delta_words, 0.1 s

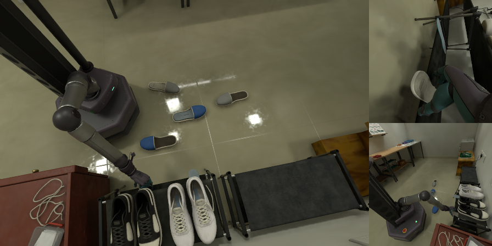R -286 1130 26, -8 79 -61, 99 0 -14, 62, tips 15 -5 124, 14 99 125, 6 44 74, -10 40 66, -21 39 59. Base. Camera 1308, -3 93 36, 100 3 0

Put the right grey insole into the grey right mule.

R left 3 down 1 away 9 tipaway 2 ccw 5 close 9t501505500i501494500m500500500r500500500l501500500 B500500500
